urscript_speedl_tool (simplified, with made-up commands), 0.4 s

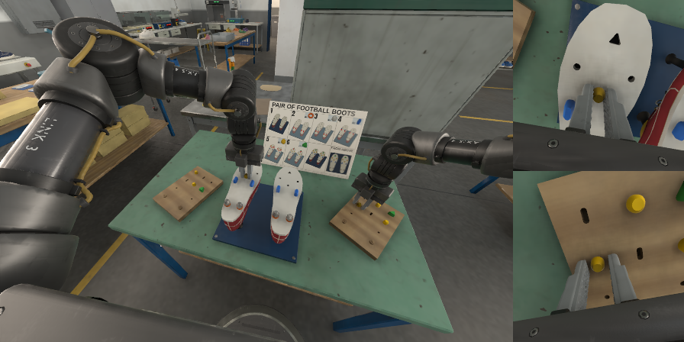R 404 561 384, 0 100 0, 65 0 -76, 25. L -36 430 417, 0 100 1, 96 0 -26, 14. Base. Camera 593, 0 70 71, 100 0 0

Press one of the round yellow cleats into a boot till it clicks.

right: speedl(in_tool([0.000, 0.000, 0.000, 0.00, 0.00, 0.00]), a=5)
right: rq_move(198)
left: speedl(in_tool([0.000, 0.000, -0.028, 0.00, 0.00, 0.00]), a=5)
left: rq_move(255)
set_base([0.000, 0.000, 0.000])
